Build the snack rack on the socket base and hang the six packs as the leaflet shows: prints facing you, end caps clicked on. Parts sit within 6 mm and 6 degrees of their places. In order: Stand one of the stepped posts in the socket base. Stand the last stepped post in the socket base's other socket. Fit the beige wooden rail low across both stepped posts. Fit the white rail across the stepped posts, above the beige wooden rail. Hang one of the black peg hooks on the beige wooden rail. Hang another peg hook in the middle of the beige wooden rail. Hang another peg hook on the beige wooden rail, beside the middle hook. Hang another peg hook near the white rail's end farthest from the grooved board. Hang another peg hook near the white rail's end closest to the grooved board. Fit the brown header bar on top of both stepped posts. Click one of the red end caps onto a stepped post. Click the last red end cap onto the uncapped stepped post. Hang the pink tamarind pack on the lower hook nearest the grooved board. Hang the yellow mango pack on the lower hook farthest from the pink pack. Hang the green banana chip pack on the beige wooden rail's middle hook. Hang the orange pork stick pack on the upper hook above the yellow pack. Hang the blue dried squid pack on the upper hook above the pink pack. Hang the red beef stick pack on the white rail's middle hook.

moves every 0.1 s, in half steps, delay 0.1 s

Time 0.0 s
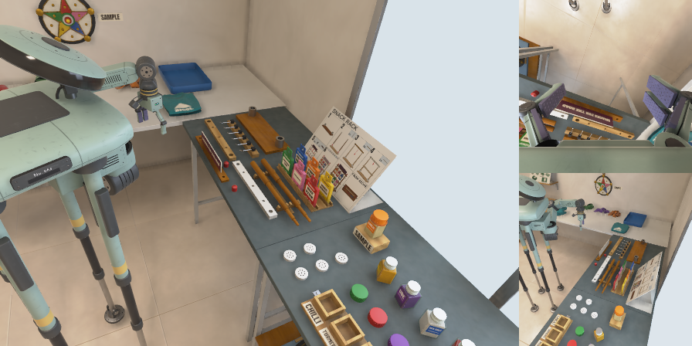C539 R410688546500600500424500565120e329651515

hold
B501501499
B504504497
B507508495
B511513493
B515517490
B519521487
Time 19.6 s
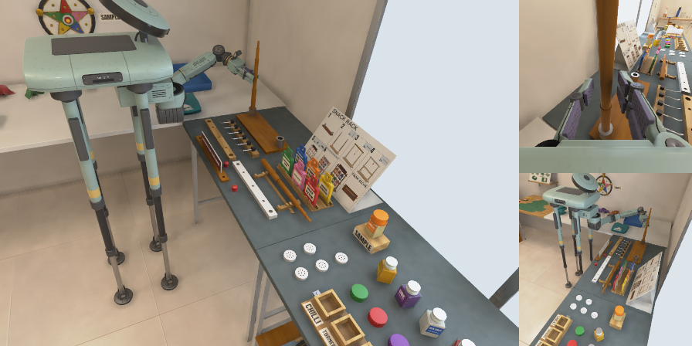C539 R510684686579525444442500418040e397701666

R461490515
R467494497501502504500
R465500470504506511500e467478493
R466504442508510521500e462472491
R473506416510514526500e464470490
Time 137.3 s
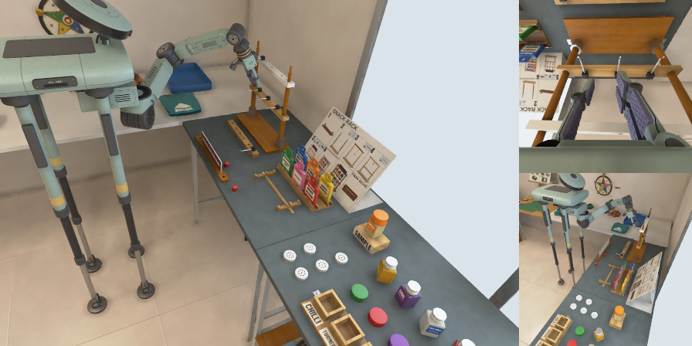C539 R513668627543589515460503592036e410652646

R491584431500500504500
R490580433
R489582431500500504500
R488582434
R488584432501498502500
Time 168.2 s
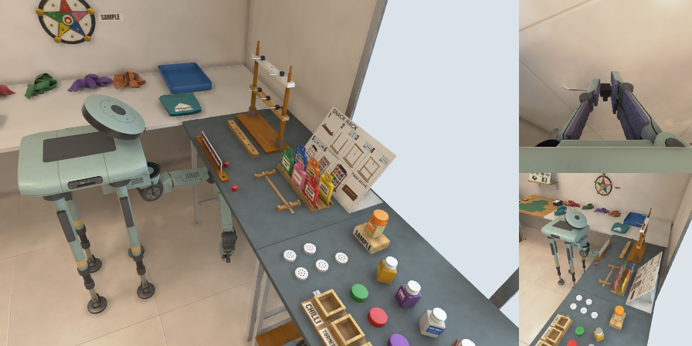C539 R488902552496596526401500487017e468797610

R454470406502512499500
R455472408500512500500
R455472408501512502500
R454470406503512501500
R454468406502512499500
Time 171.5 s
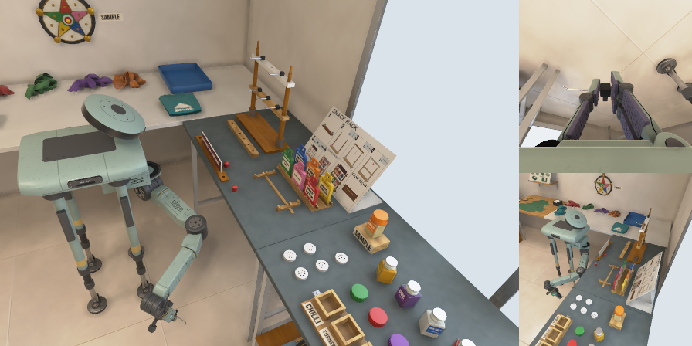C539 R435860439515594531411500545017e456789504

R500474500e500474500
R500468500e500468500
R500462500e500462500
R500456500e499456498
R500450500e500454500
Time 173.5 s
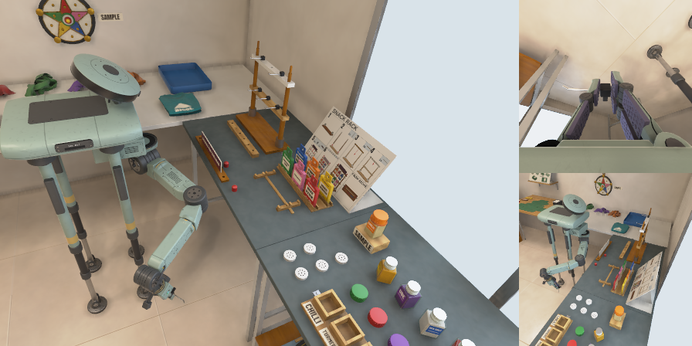C539 R435816439515594531411500545017e457746504

R500460500e500460500
R500458500e498456501
R500456500e500456500
R500456500e500456500
R500458500e499460498
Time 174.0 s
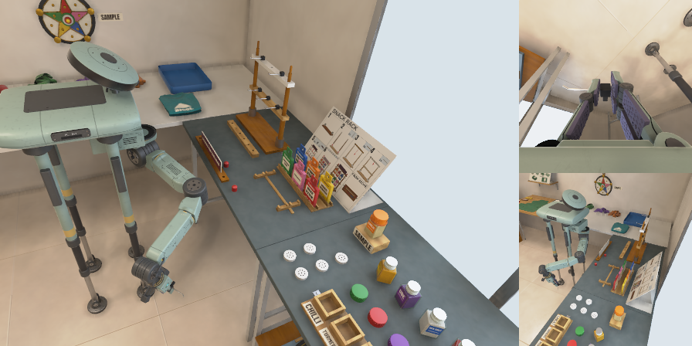C539 R435805439515594531411500545017e457735504

R500464500e498464501
R500462500e500462500
R500460500e500462500
R500458500e500458500
R500456500e498452501
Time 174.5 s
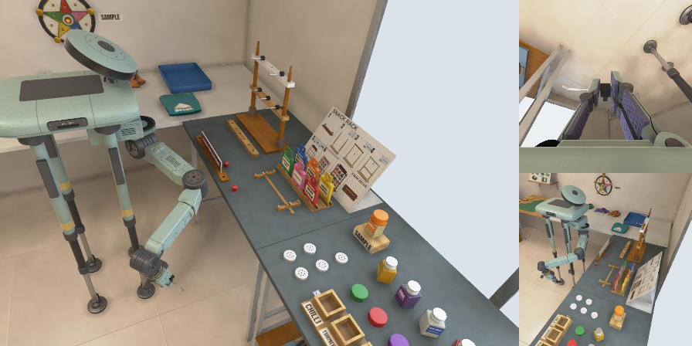C539 R435794439515594531411500545017e457725504

R500454500e498452501
R500452500e500454500
R500452500e500454500
R500454500e500454500
R500456500e500456500
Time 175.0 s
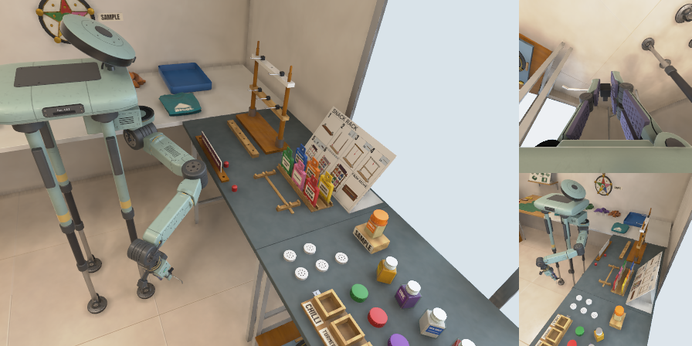C539 R435782439515594531411500545017e457712504

R500462500e498460501
R500458500e500458500
R500454500e499456498
R500460500e500460500
R500464500e500464500
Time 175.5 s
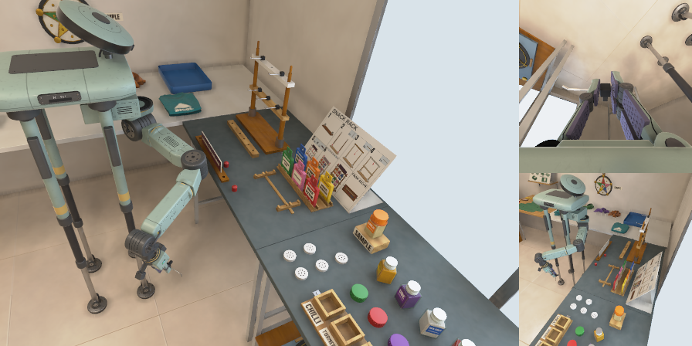C539 R435770439515594531411500545017e457701504

R500466500e498466501
R500468500e498464501
R500476500e498468501
R500484500e500482500
R500490500e499488498
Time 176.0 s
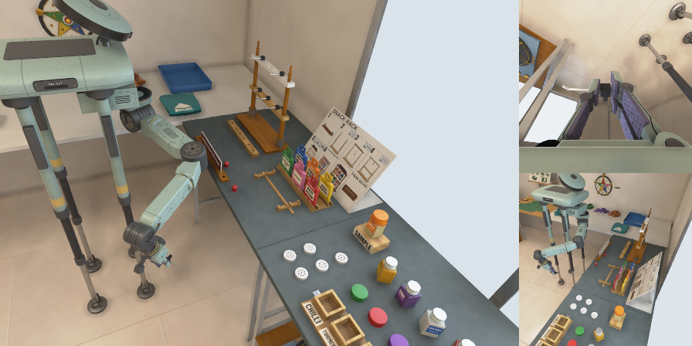C539 R435762439515594531411499545017e456692504

Re499496498
hold
hold
R501498502
R505492513
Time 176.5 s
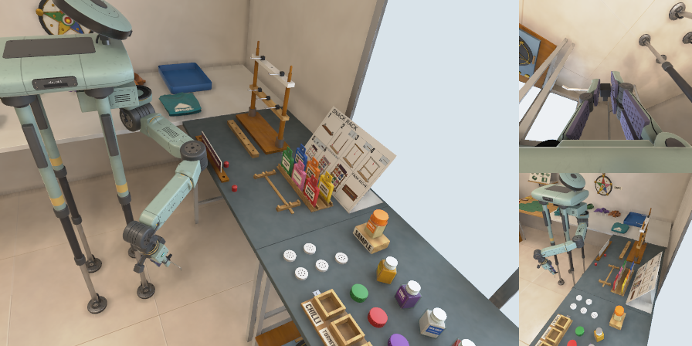C539 R435762439515594531411500545017e456690504

R512482527499496498500e521472522
R521470545497488493500e532450539
R527460562493480488500e539444554
R532454575492476484500e545450571
R538446586492474484500e544450580
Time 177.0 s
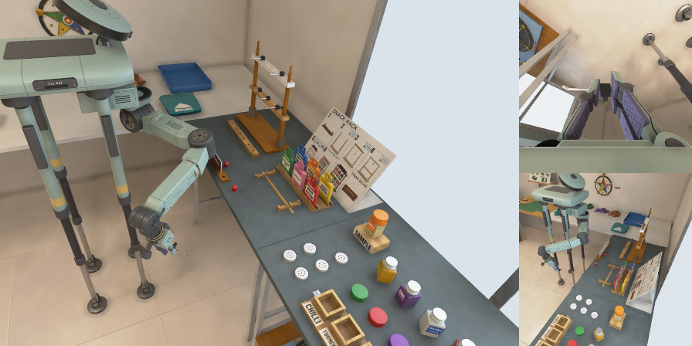C539 R440755450519594528407508536017e463682512

R538444586492474484500e540450583
R539442588490474485500e535456589
R536442585490474485500e526452586
R536440587490474485500e519448591
R536440585492474484500e512448589
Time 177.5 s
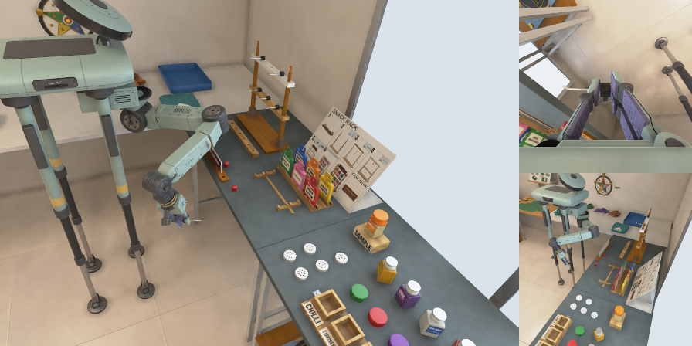C539 R449742471526594524404523515017e473669536

R536440587490474485500e508454595
R536438585489474483500
R538438584489472483500
R538436584489472483500
R536438585488472485500
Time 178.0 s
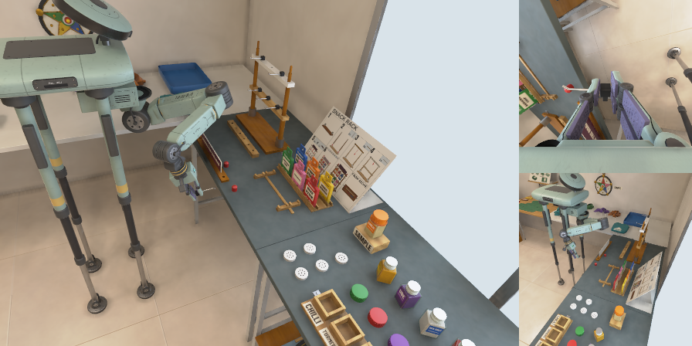C539 R460724496536591521409539486017e475656562

R535438583488472485500
R536436585487472483500
R536436585489472481500e461476602
R535436583489472481500e458484599
R534438581489474483500e454488594
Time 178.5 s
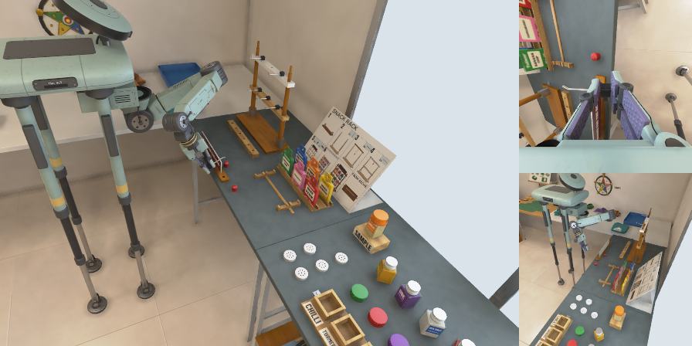C539 R469707518544587520423548459017e467647591

R535436583487472483500e449490592
R535436583489472481500e447496588
R536436585488472479500
R535438583489474481500
R535436583486472480500
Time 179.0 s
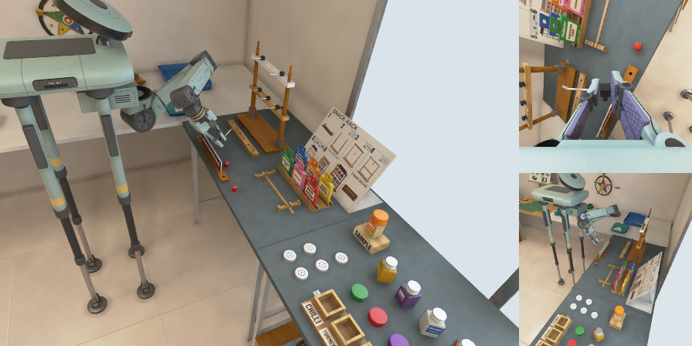C539 R479690540554582521444553436017e453646615

R535438583486472480500
R536438585487472477500e427498561
R536438585487474477500e416488555
R535438583489474476500
R538438586487474475500
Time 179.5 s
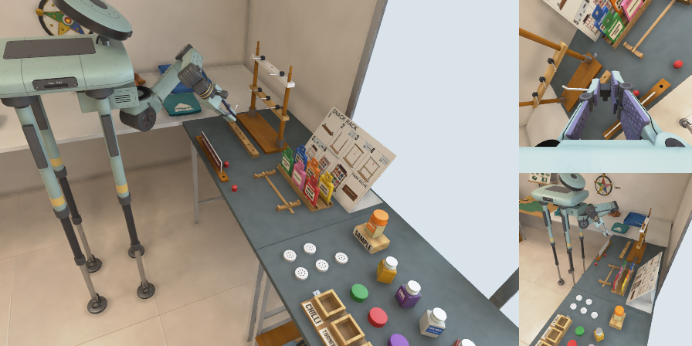C539 R487675560562575525469552420017e434647633

R538442586487476475500
R539442588486476473500
R538440586488478473500
R538444586488478473500
R541446587487478471500
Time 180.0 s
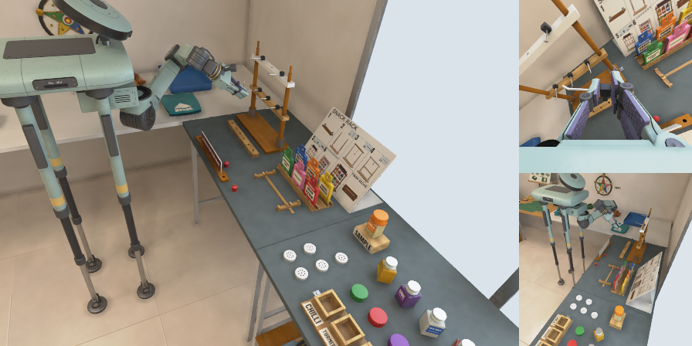C539 R498658586572562531502543410017e420651643

R542448589486480469500
R541450587486482469500e476538522
R542452591486484469500
R544458590486486469500
R546462594486486467500
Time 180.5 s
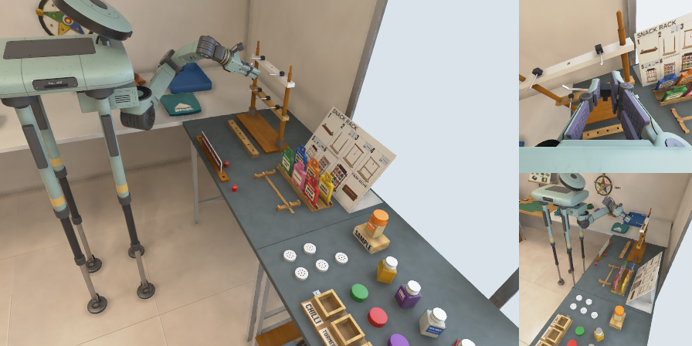C539 R509644610581546537528526408017e412660648

R547466593486488467500
R550472595486490467500
R550482590486492469500
R547494585489494476500
R541506570494498485500
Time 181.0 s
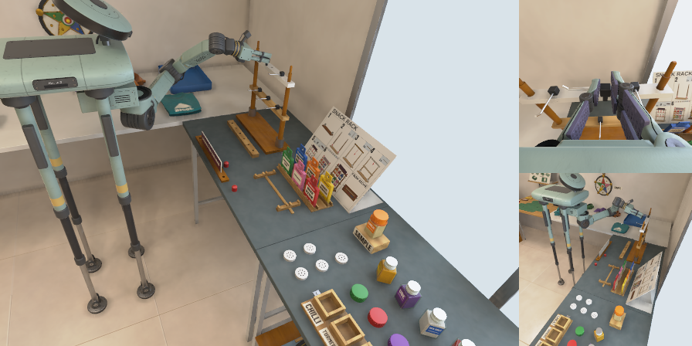C539 R522637635587528541541504409017e410672652

R527516545497500493500
R517522523
R507516508
hold
hold
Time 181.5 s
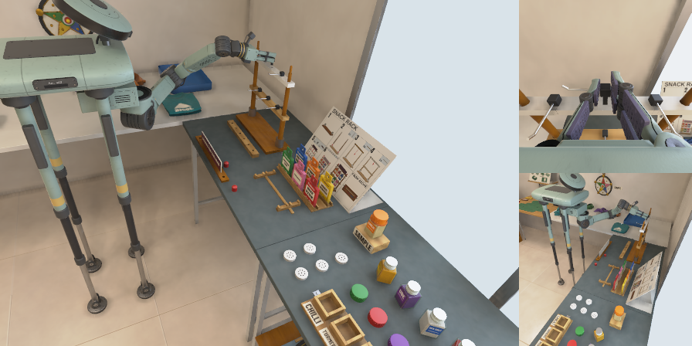C539 R527641644588524540542500409017e410680653

hold
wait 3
R500502500
R500506500499498498500
R498508501
R500508500
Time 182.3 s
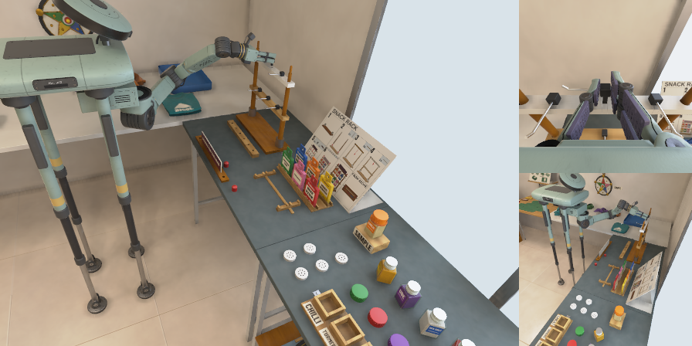C539 R527641644588524541542500409017e410681653

R500506500
R500506500
hold
R500504500
hold
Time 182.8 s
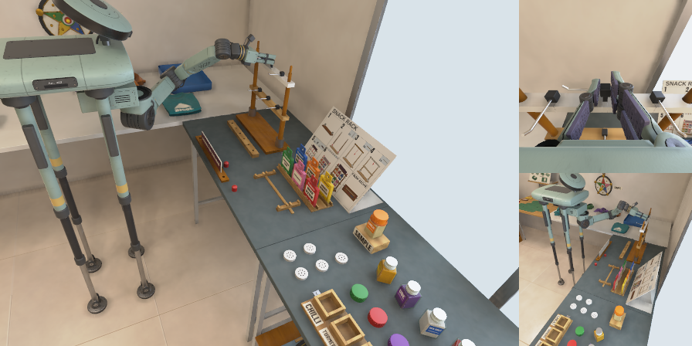C539 R527643644588524541542500409017e409682653

R500504500
hold
R500504500
R500506500
R500508500
